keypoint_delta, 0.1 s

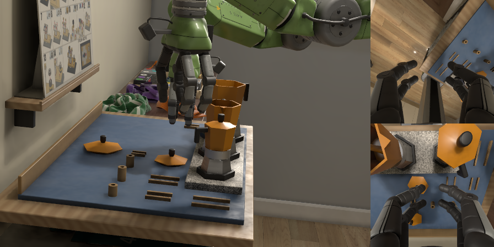R 18 352 1345, 1 100 0, -9 0 -100, 26, tips 18 -21 147, 18 21 147, -18 20 146, -18 -21 147. L 13 245 1049, 0 100 0, -48 0 88, 61, tips 18 38 146, 18 -38 147, -18 -38 147, -18 38 147. Base. Camera 1329, 2 26 96, 100 -8 0

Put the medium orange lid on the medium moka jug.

R480540542501500503495499495t500499500i500500500m500499500r500501500 L501499501t500500500i500499500m500500500r500500500 B500500500
